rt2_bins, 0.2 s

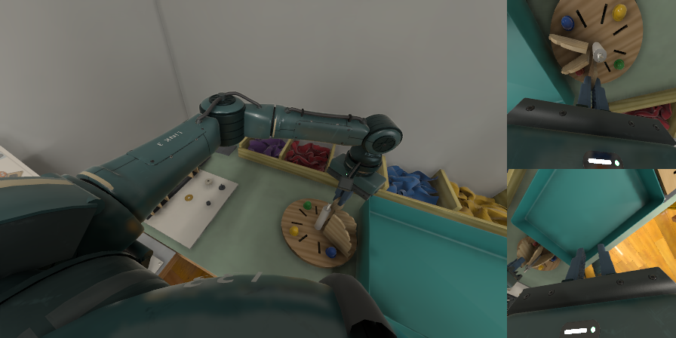R 360 -357 1101, -1 1 -100, -51 -86 0, 24. L 467 -55 944, 1 0 -100, 51 86 0, 4. Base. Head 26 43. Camera 104 36 1326, 66 32 -68, 44 -90 0

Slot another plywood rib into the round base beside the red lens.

0 128 128 128 128 128 128 199 128 129 126 128 128 128 254 128 128 128 128 128
